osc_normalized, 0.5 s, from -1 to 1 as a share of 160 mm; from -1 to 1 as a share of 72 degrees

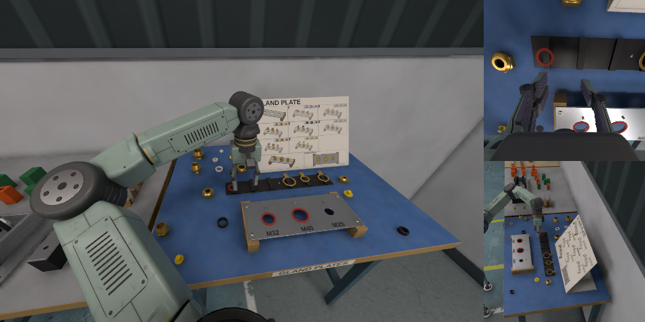R 638 -74 952, 0 -1 -100, 3 -100 1, 57. Base. Camera 243 -11 1323, 81 -11 -58, -13 -99 0

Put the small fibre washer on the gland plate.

[0.191, 0.207, -0.167, -0.004, 0.005, -0.016, 0.05, 0.000, 0.000, 0.000]
